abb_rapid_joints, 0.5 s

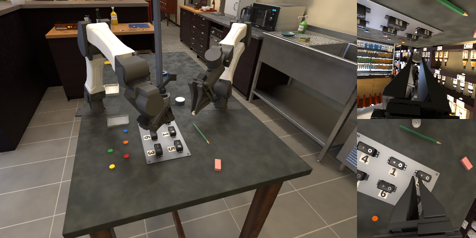R joints 35 29 78 67 60 76, 328 34 974, -21 47 -86, 67 71 22, 7. L joints 35 -44 151 18 78 -13, 260 130 955, 54 -63 -56, 79 61 7, 17. Camera 920 -6 1375, -82 9 -56, 10 100 2
T_ROB_R: MoveAbsJ [34.6,28.8,77.8,67.4,59.8,76.4], vmax, fine, tool0;
T_ROB_R: g_MoveTo 7.5;
T_ROB_L: MoveAbsJ [34.8,-44.2,151.4,17.8,78.0,-13.3], vmax, fine, tool0;
T_ROB_L: g_MoveTo 16.8;

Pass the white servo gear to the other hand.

T_ROB_R: MoveAbsJ [22.7,24.6,78.4,72.0,69.8,51.0], vmax, fine, tool0;
T_ROB_R: g_MoveTo 7.7;
T_ROB_L: MoveAbsJ [36.1,-28.9,151.9,11.1,78.9,-11.9], vmax, fine, tool0;
T_ROB_L: g_MoveTo 12.3;
